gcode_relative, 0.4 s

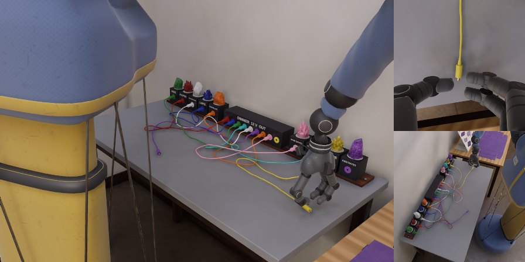R 257 -644 37, 0 -1 -100, 73 -69 0, 18, tips 0 -21 158, 15 20 160, -15 19 160. Base. Camera -837 -650 723, 86 30 -41, 34 -94 2

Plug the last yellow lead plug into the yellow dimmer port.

G91 G1 X11.9 Y14.4 Z-16.7 A0.0 B0.0 C-0.6 S17.8
